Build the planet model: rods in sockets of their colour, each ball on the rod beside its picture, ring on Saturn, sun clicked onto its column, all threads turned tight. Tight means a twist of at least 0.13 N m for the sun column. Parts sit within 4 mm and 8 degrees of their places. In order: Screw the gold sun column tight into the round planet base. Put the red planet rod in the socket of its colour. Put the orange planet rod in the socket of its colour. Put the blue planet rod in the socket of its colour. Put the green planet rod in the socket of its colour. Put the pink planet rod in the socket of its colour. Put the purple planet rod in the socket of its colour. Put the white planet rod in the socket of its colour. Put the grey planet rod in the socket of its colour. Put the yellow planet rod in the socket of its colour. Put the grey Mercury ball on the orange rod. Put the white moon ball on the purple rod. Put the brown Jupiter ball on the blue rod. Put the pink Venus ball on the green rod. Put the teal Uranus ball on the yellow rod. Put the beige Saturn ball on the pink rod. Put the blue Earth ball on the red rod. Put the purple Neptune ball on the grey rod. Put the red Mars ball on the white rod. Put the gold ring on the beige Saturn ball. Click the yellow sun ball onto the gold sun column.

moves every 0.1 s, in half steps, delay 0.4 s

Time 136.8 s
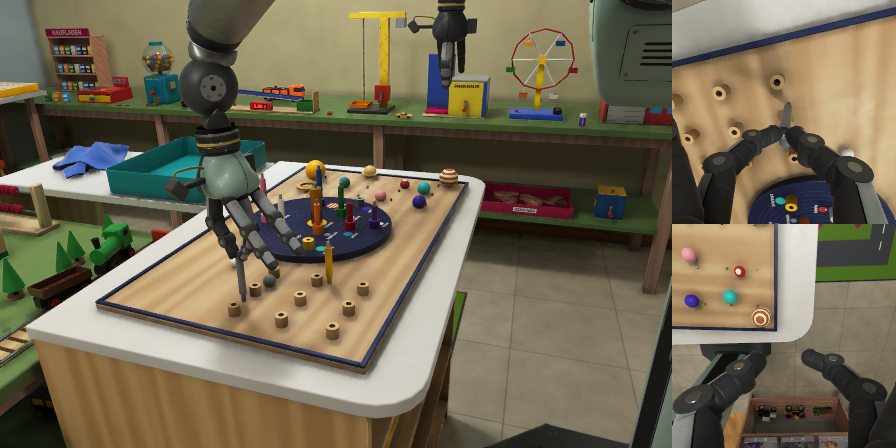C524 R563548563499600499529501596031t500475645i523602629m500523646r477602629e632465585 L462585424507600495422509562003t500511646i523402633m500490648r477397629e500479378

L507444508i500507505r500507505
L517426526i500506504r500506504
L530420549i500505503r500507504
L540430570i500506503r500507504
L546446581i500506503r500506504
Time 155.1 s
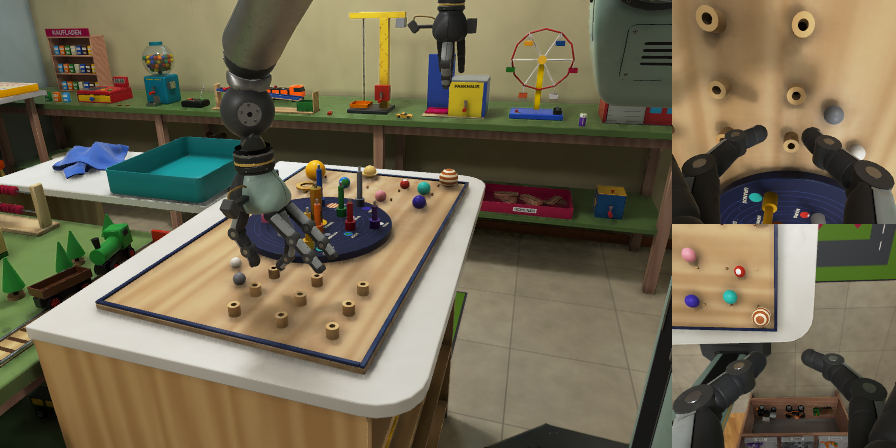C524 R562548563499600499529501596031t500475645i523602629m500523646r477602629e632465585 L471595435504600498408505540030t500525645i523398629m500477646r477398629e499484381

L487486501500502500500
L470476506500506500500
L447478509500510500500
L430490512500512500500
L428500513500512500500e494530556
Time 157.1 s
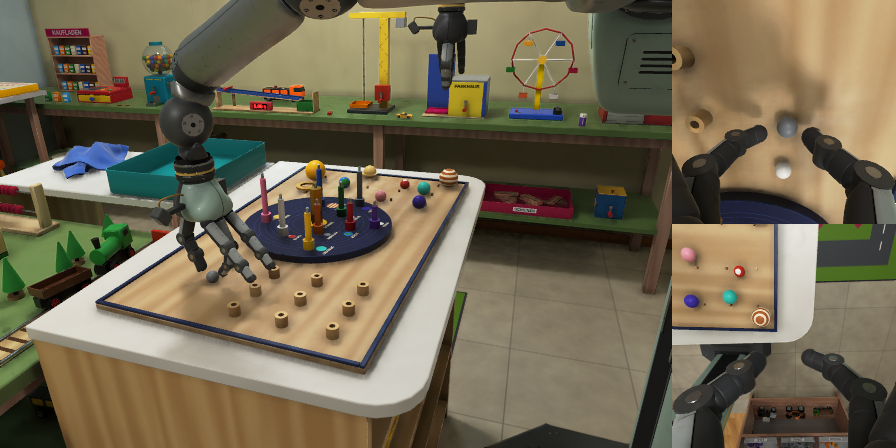C524 R563548563499600499529501596031t500475645i523602629m500523646r477602629e633466584 L447600440504600498414505551030t500525645i523398629m500477646r477398629e498496401

hold
Lm500499500
Lt500496500m500503501
Lt500494500m500504501
hold
Lt500494500m500506500
Lt500494500m500506500
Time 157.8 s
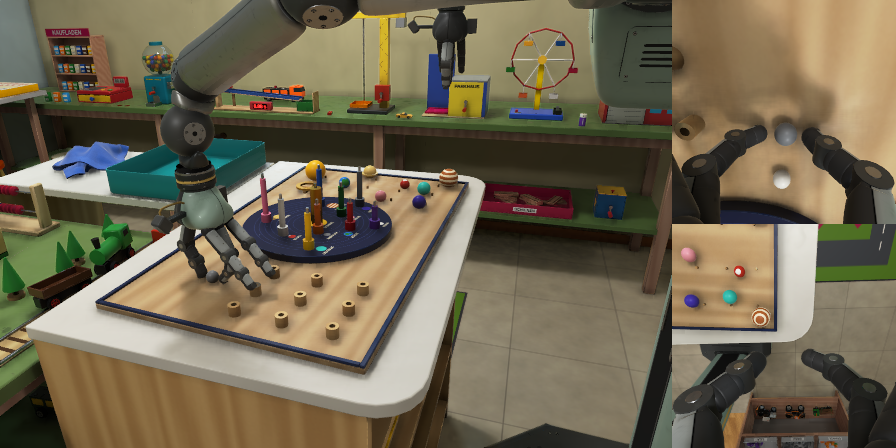C524 R563548563499600499529501596031t500475645i523602629m500523646r477602629e632465585 L447603440504600498414505551031t500525645i523398629m500477646r477398629e498497402

Lt500494500m500506500
Lt500496499m500502499
Lt500495498i500501501m500507497r500501501
Lt500492496i500505505m500514494r500504504
Lt500489495i500506505m500519492r500506505
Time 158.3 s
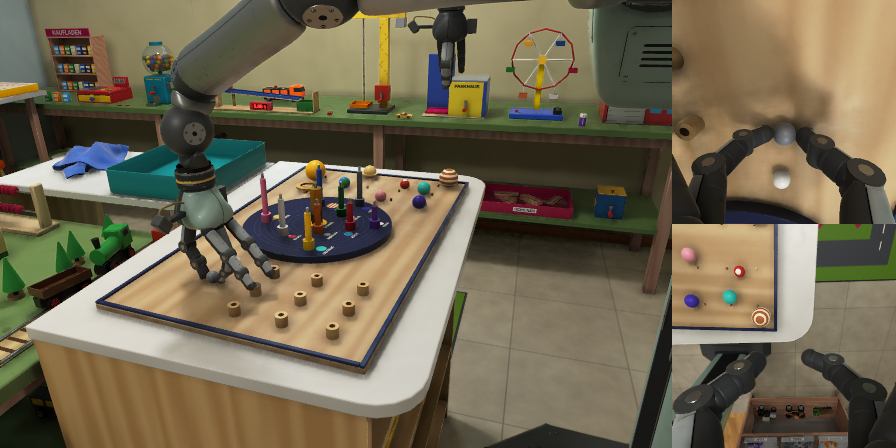C524 R563548563499600499529501596031t500475645i523602629m500523646r477602629e632465585 L447603440504600498414505551018t500519646i523398629m500483647r477398629e498497402

L504486501i500506505m500518493r500506505
L511462506i500508506r500506505
L526444520i500505504r500506505
L549440539r500507505
L566442557
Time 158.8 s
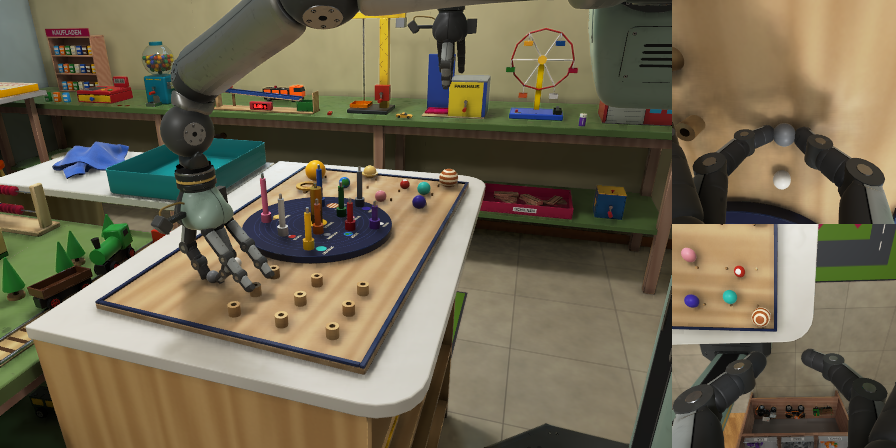C524 R563548563499600499529501596031t500475645i523602629m500523646r477602629e632465585 L447603440504600498414505551015t500517645i523403634m500485647r477402633e498497402

L571446562
L573452562i500501501r500505503
L575454563
L573456562r500505503e505472532
L573458562e509460543
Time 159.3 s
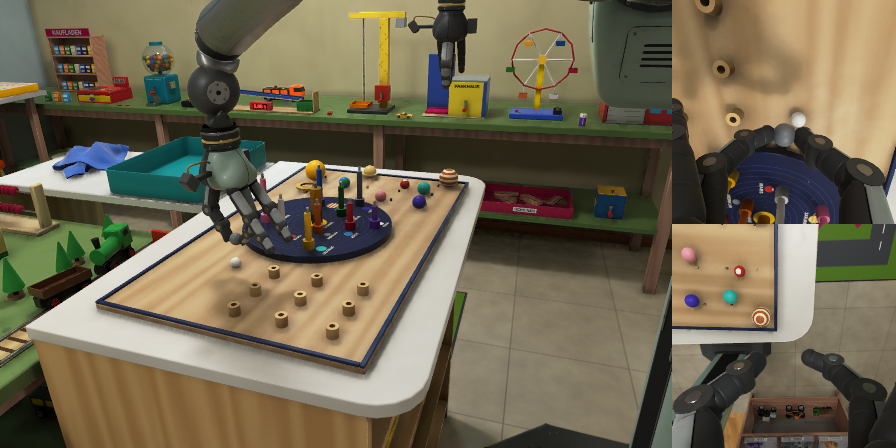C524 R563548563499600499529501596031t500475645i523602629m500523646r477602629e632465585 L456590448504600498414504551015t500517645i523410640m500485647r477410639e498488398

L573462562e511464545
L569468560r500502501e511476543
L557482549e512480541
L542496533e509486533
L525508516r500502501e505500524
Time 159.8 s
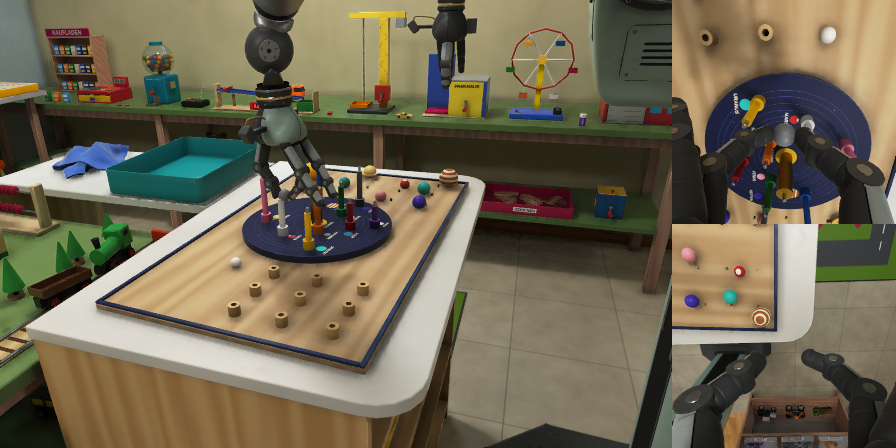C524 R563548563499600499529501596031t500475645i523602629m500523646r477602629e632464585 L478577468503600497414504551015t500517645i523412641m500485647r477416642e499480404

L509510504
L500508498
L500504498
hold
hold
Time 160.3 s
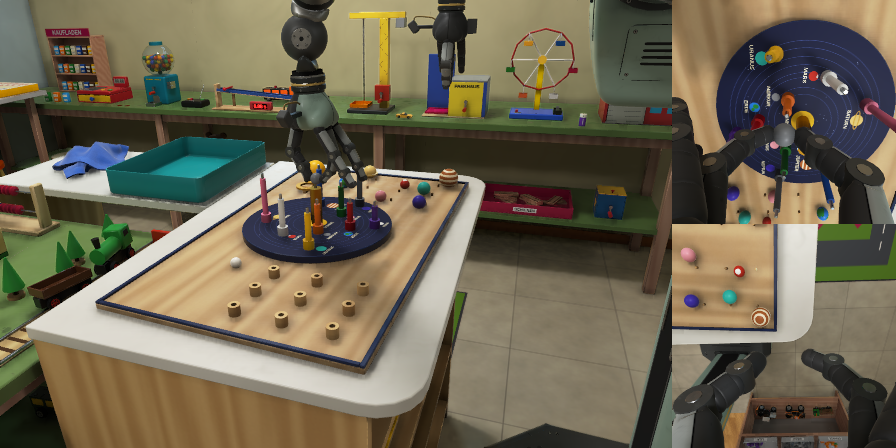C524 R563548564499600499529501596031t500475645i523602629m500523646r477602629e632464585 L489575478504600497414505551015t500517645i523413641m500485647r477417643e502475413

hold
hold
L501516496t500488495m500520491r500501500
L498530498t500483493i500498499m500528486
L500528498t500482492m500529485r500501500
L500518498r500502501
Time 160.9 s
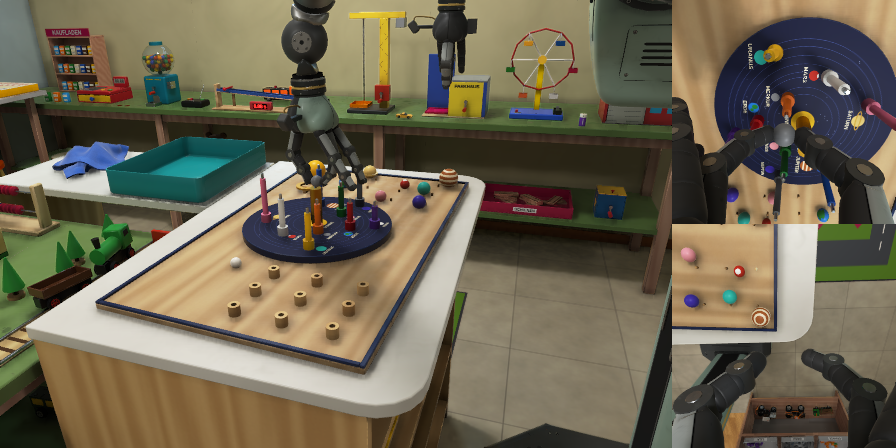C524 R563548564499600499529501596031t500475645i523602629m500523646r477602629e632464585 L489576478504600497414505551015t500517645i523413641m500485647r477418644e502476413

L501510496r500503501
L501506496
L500504498
L502504498
hold
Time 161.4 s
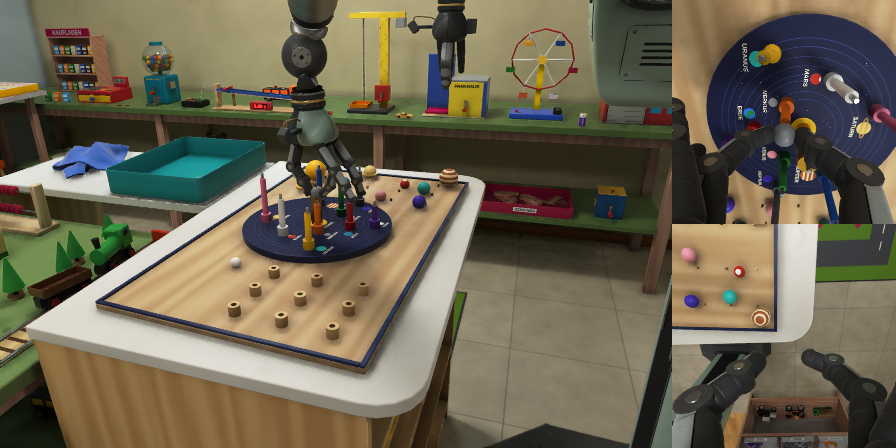C524 R562548564499600499529501596031t500475645i523602629m500523646r477602629e632464585 L489582478504600497414505551014t500517645i523411640m500485646r477420644e501479414

L501502496
hold
hold
L502504498t500479490m500533481r500499500
L503508497t500470483m500544469
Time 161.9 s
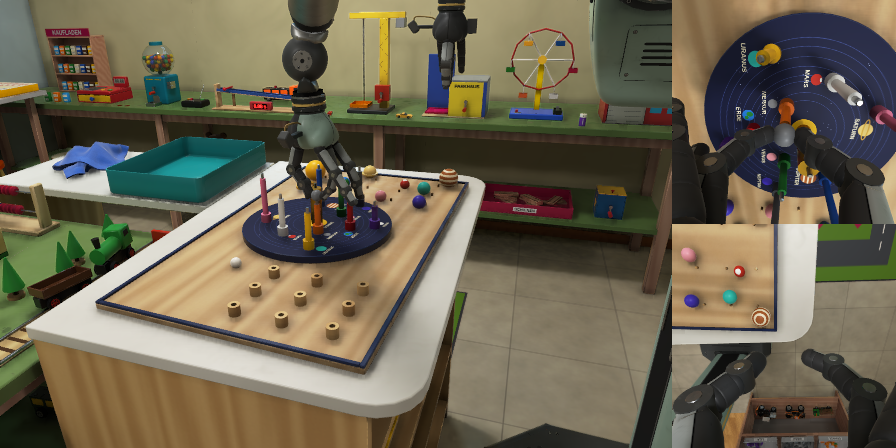C524 R563548563499600499529501596031t500475645i523602629m500523646r477602629e632464585 L489583478504600497414505551014t500517644i523411640m500485646r477423645e501480415

L503512497t500469483m500545468
L503514497t500469482
L503514497m500545468r500501500
L503512497
L503512497
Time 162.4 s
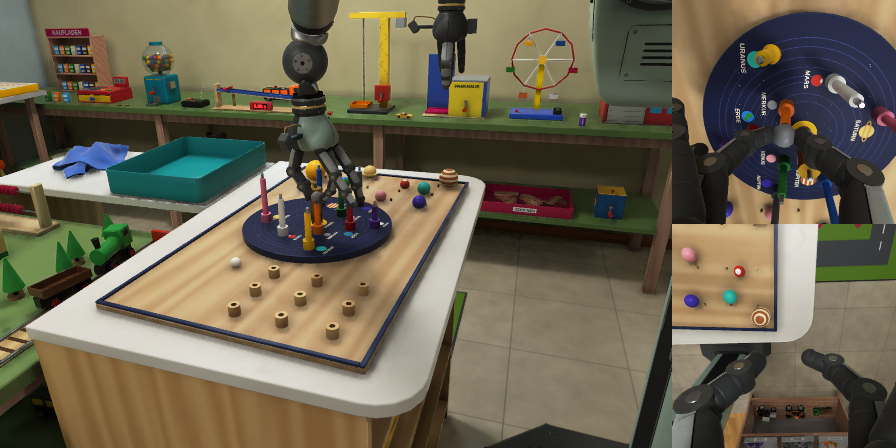C524 R563548563499600499529501596031t500475645i523602629m500523646r477602629e632464585 L489584478504600497414505551013t500517644i523411640m500485646r477422645e501481415

L503512497
hold
hold
L503504497t500484493m500527487
L503500497t500501500m500501500
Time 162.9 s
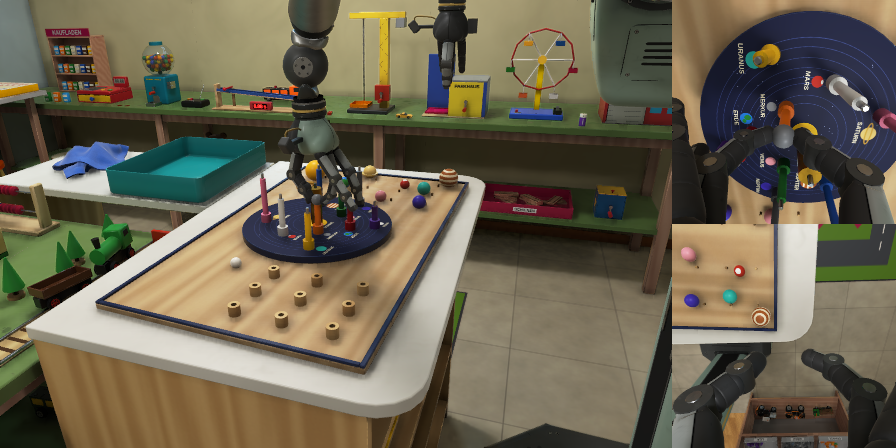C524 R563548563499600499529501596031t500475645i523602629m500523646r477602629e632464585 L489586478504600497414504551013t500515643i523411640m500485646r477423645e501482415

L500500498m500500501
Lm500500499
L503498497t500500499m500500499
L503494497t500501500m500500499
L503480497t500505500i500499499m500496500r500498499
L499464496t500507501i500493495m500494500r500488494
L479452481i500492494m500495500r500483491
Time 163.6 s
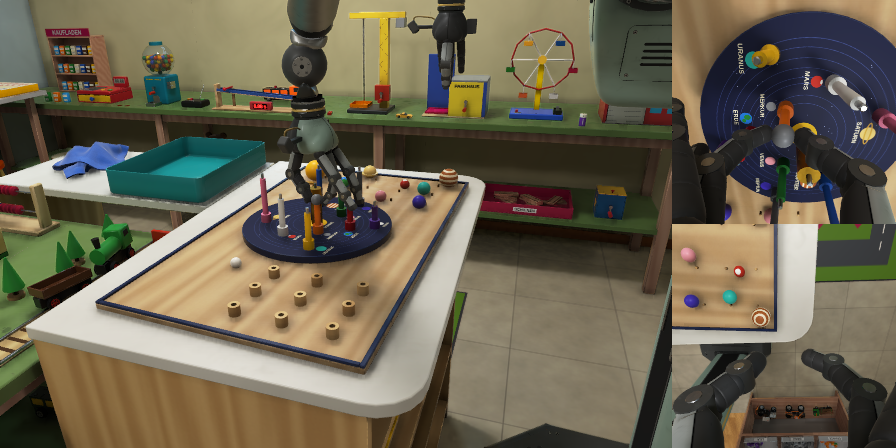C524 R563548564499600499529501596031t500475645i523602629m500523646r477602629e632464585 L489585478504600497414505551017t500518644i523411640m500483647r477423645e501482415

L457452464t500503501i500491493r500486492
L439476450r500487491
L430504444r500490492
L429522442i500496497
L428530444
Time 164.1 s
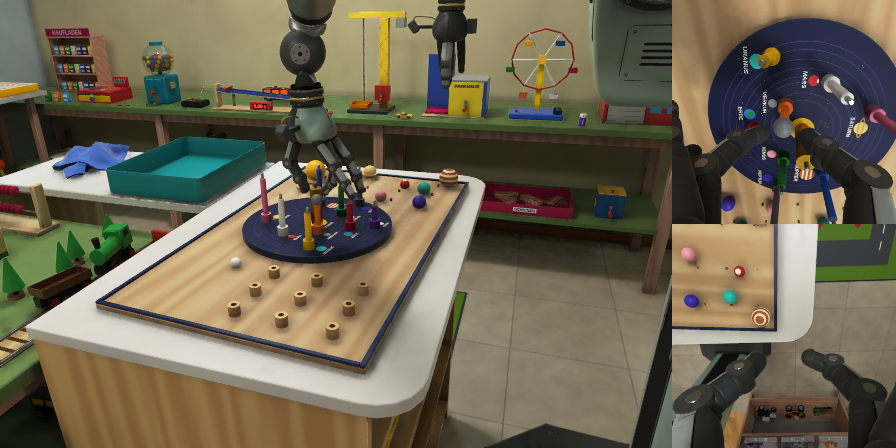C524 R563548564499600499529501596031t500475645i523602629m500523646r477602629e632464585 L488580478504600497414505551026t500522644i523408638m500479646r477417642e501478413

L432536447i500496497r500498498e497520497
L436542447i500496496
L444548455r500499499
L457554464i500497497
L474548478e496550509
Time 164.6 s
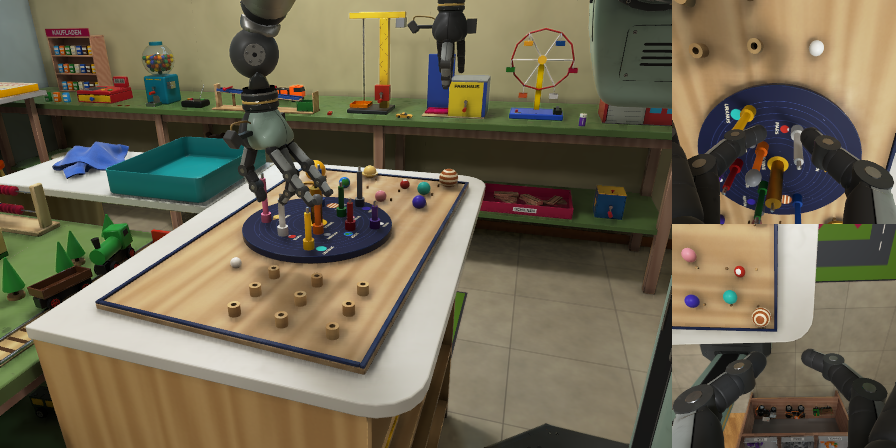C524 R562548563499600499529501596031t500475645i523602629m500523646r477602629e632464585 L468580463504600498414505551030t500524645i523401633m500477646r477399630e500479405

L488536489e498544508
L497520493
hold
Li500496496
hold
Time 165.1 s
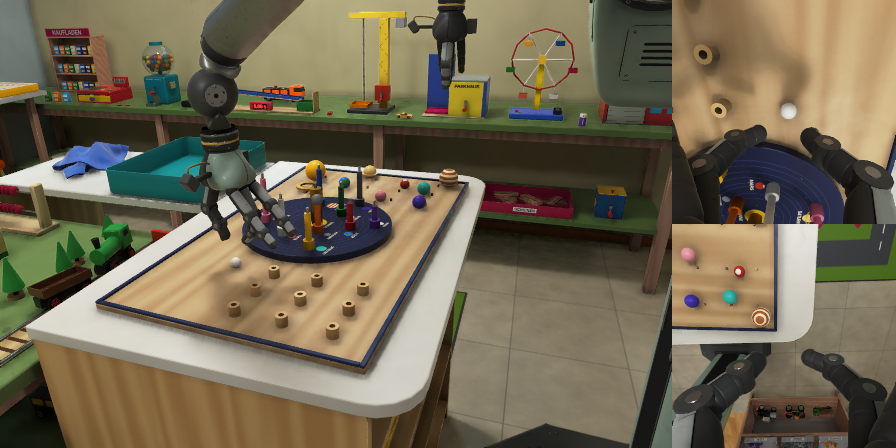C524 R563548563499600499529501596031t500475645i523602629m500523646r477602629e632465585 L455593453505600498414505551030t500524645i523401632m500477646r477398629e499488406

L502502498
L502512498
L503524497
L503528497
L502526498
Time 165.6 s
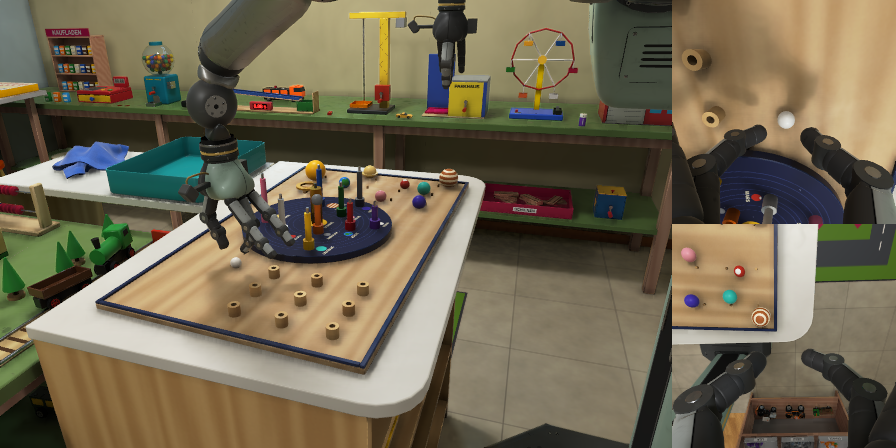C524 R563548563499600499529501596031t500475645i523602629m500523646r477602629e632465585 L454596453504600498414505551030t500524645i523400632m500477646r477398629e499491406

L503518497
L503510497
hold
hold
hold
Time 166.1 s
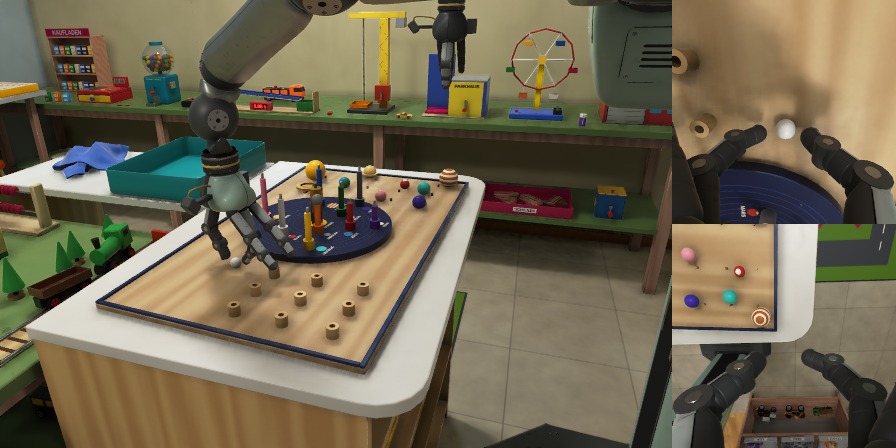C524 R563548563499600499529501596031t500475645i523602629m500523646r477602629e632465585 L454602453504600498414505551030t500524645i523400632m500477646r477398629e499495408

Lt500501500
Lt500497500i500497497m500503500
Lt500496500m500504500
Lm500504500
Lt500495500m500504500
Lt500495500m500504500
Lm500504500
Lt500495500m500504500
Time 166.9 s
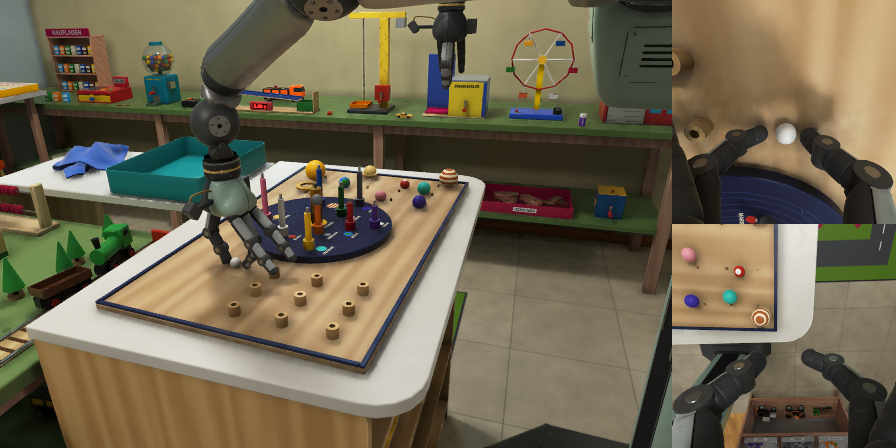C524 R563548563499600499529501596031t500475645i523602629m500523646r477602629e632465585 L454603453504600498414505551027t500523645i523401632m500479646r477398629e499496408

Lt500495500m500504500
Lt500498500m500501500
Lt500497499i500497497m500506498r500501501
Lt500493497i500501500m500512495r500505504
Lt500490495i500504503m500516493r500506505
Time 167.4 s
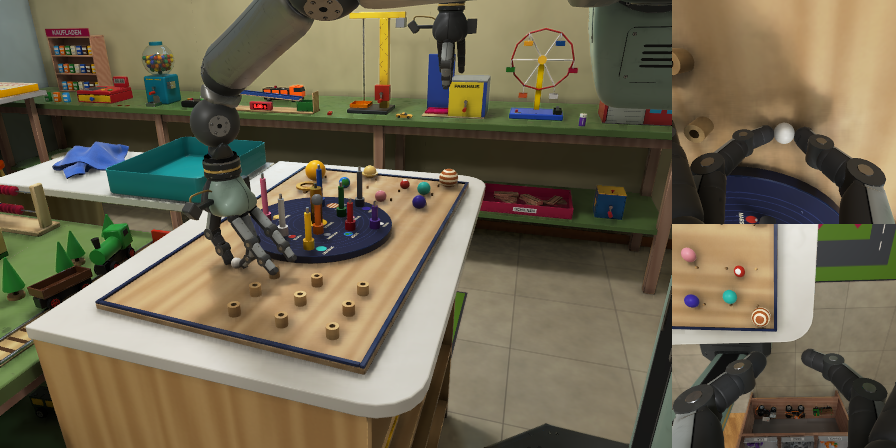C524 R563548563499600499529501596031t500475645i523602629m500523646r477602629e632465585 L454603453504600498414505551017t500518645i523401632m500484646r477398629e499496408

L503486497i500505504r500506505
L502462498t500489496i500504503m500515494r500506505
L508434502i500503502r500507505
L521414507500502500500r500507505
L540412515500504500500i500501500r500507504
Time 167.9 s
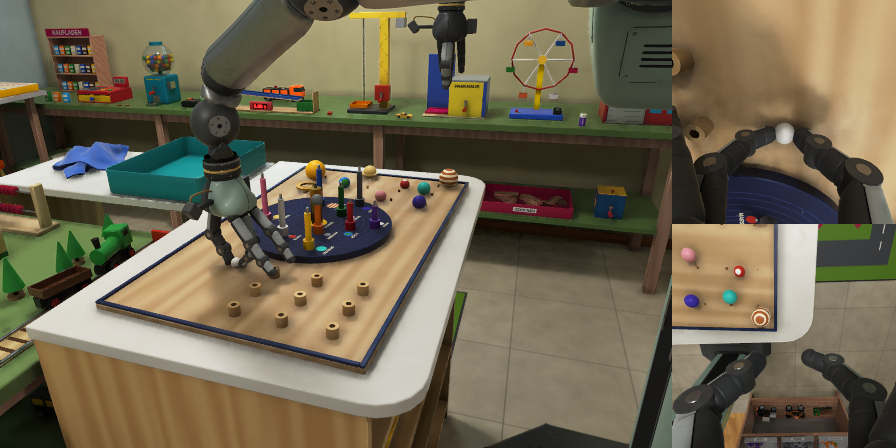C524 R563548563499600499529501596031t500475645i523602629m500523646r477602629e632465585 L455603453504600498414505551013t500516645i523406636m500486646r477402633e499496408

L558422525500504500500r500507504
L573438532500504500500r500507504
L580456536500504498500r500507504
L588470539500506498500r500507504e504476509
L589480542
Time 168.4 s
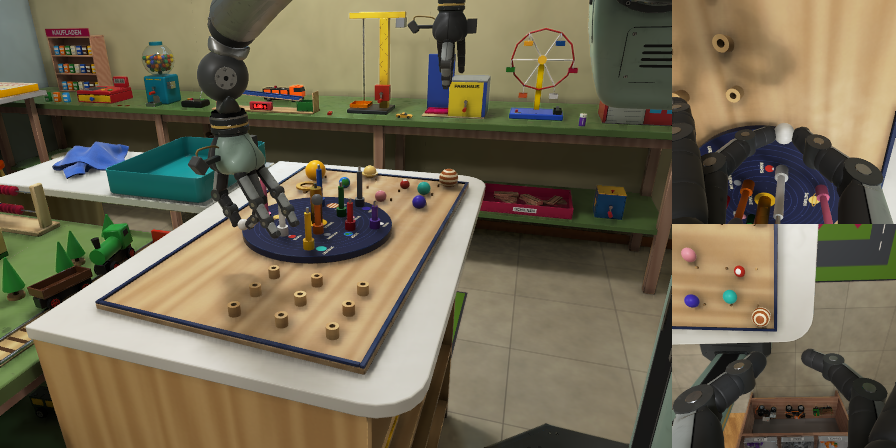C524 R563548563499600499529501596031t500475645i523602629m500523646r477602629e632465585 L461584455503600498415504553012t500516645i523414642m500486646r477412640e499484402

L591490542500504500500
L593496542500506498500
L593498542500506498500
L593500542500506500500e509492545
L590504540500506500500e513482552
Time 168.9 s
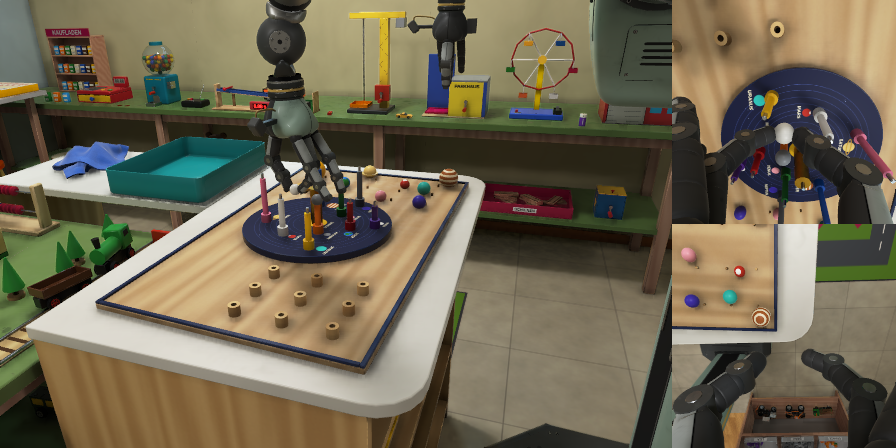C524 R563548563499600499529501596031t500475645i523602629m500523646r477602629e632464585 L483575466503600497417504556012t500516645i523416643m500486646r477421645e500476401

L584506538500504498500e513492552
L567512531500502498500
L545518518500502498500
L525518507
L510514502
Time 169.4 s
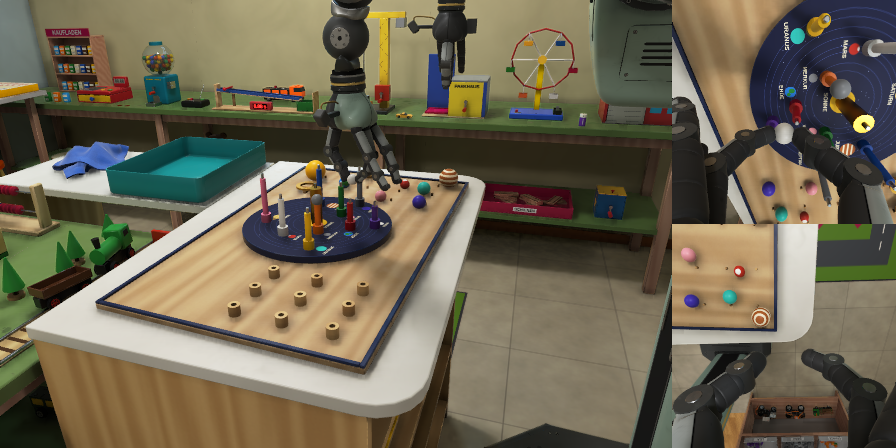C524 R563548564499600499529501596031t500475645i523602629m500523646r477602629e632464585 L508575478503600497421504561012t500516645i523416643m500486646r477421645e502474411

L502510498
hold
hold
hold
L498514498t500485494m500523490r500500499
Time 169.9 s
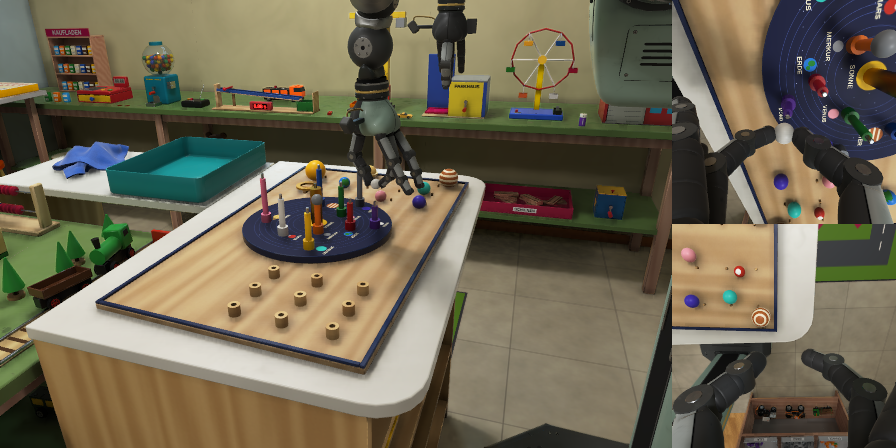C524 R562548563499600499529501596031t500475645i523602629m500523646r477602629e632464585 L516580482504600497421505562012t500516645i523416643m500486646r477421645e503476418

L498528500500502502500t500482492m500526487
L498526500m500527487
L500516498i500495497
L501510496r500500501
L501506496
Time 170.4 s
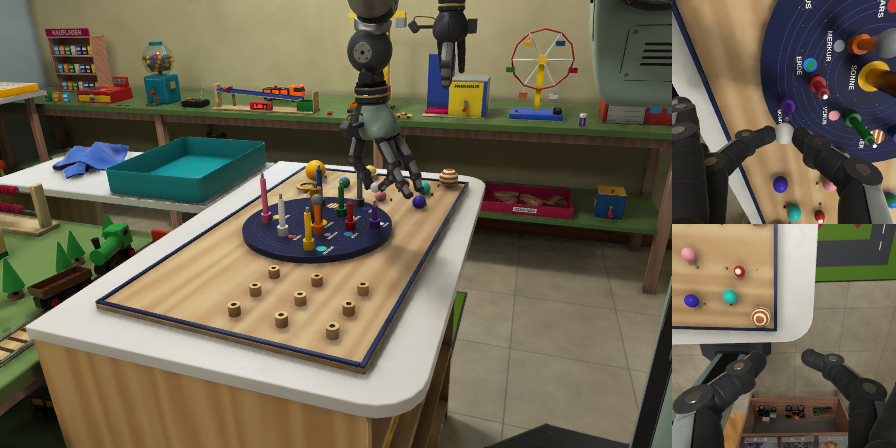C524 R563548563499600499529501596031t500475645i523602629m500523646r477602629e632464585 L516582483504600497422505562012t500516644i523416643m500486646r477422645e503478419

L500504498
L502504498
hold
L501502496
L501502496
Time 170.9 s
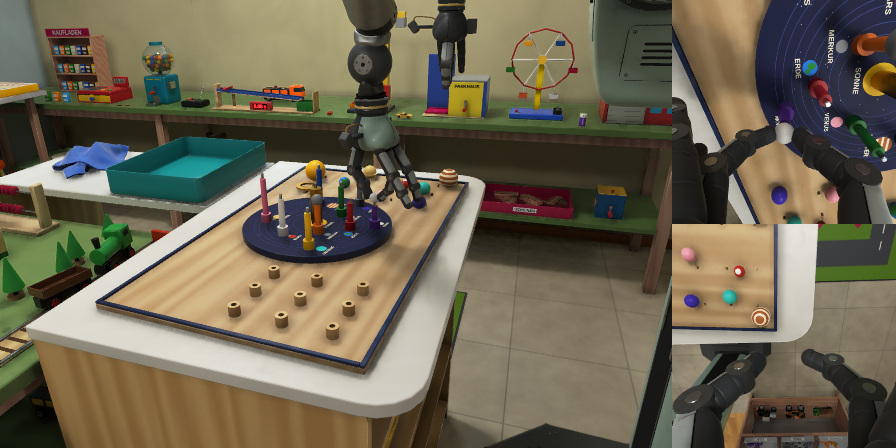C524 R563548563499600499529501596031t500475645i523602629m500523646r477602629e632464585 L516586483503600497422504562011t500515644i523412641m500486646r477421645e503481420

hold
Lt500479489m500532482r500499499
L503506497t500470483m500542471
L503510497t500469482m500544469
L501514496m500544468r500501500
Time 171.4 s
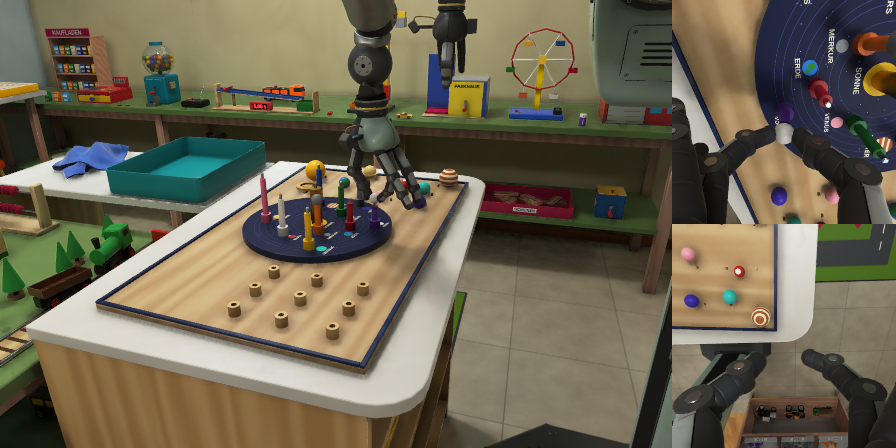C524 R563548563499600499529501596031t500475645i523602629m500523646r477602629e632464585 L516587483503600497422504562011t500515644i523411640m500486646r477422645e503481420

L501514496
L503516497
L503516497
L501512494
hold
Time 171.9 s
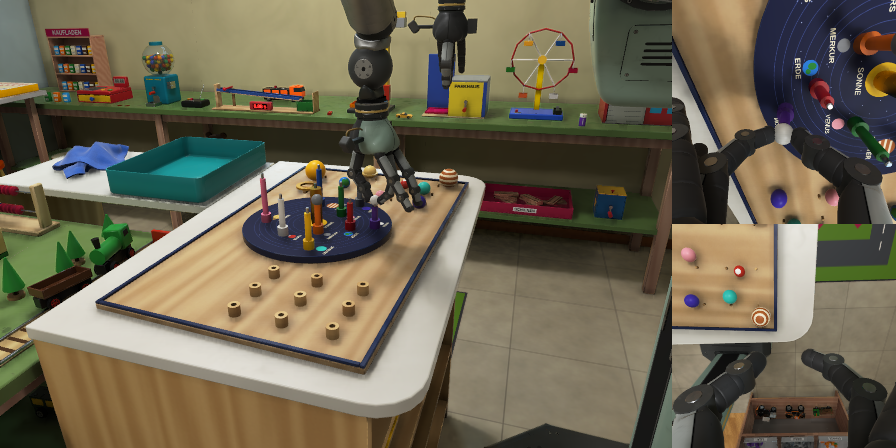C524 R563548563499600499529501596031t500475645i523602629m500523646r477602629e632464585 L516588483503600497422504562010t500514644i523411640m500486646r477422645e503482421

hold
hold
R501524488t500498500m500502500 L501504496t500477489m500536479
R501552478t500494500m500506500 L501500496t500492497m500514495
R502576470t500491500m500509500 L501500496t500501500m500501500
R503592466502498500500t500490500m500510500 Lm500499500
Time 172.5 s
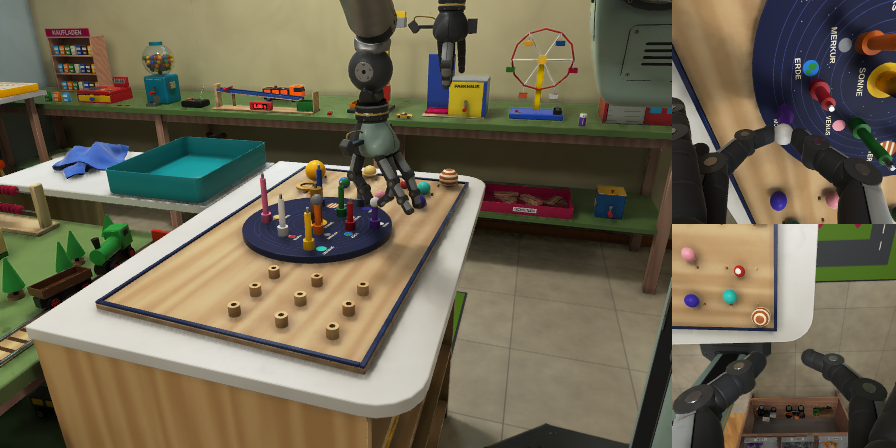C524 R563548563499600499529501596031t500475645i523602629m500523646r477602629e632464585 L516589483503600497422504562010t500514643i523411640m500486646r477423645e503483421

R506598464t500492500e458538507 L503498497
R504598464502498500500e453548508 L503494497t500500499
R503592466e456560507 L501482496t500502500m500498500
R502584470e462560504 L500464492t500506500i500496497m500495500r500492496
R503564478502500502500e473540502 L493446464t500507501i500491493m500494500r500486492
